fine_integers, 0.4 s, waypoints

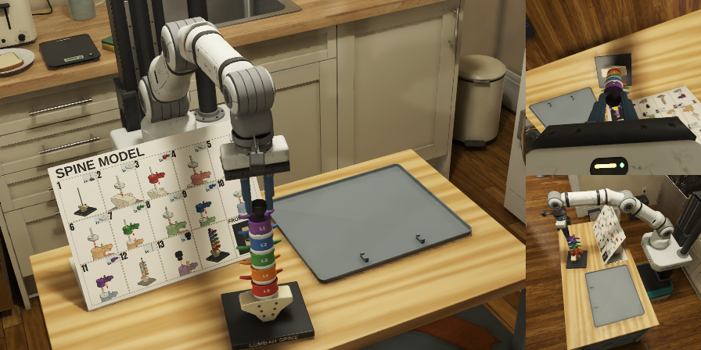R 734 -7 1126, -1 1 -100, -21 -98 -1, 26. Base. Camera 1769 -372 1893, -79 29 -54, 38 92 -6
73445,-698,112585,-31125,3268,195,2569,0,0,0

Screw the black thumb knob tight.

73410,-774,112552,-28735,12509,179,13,3,4,0
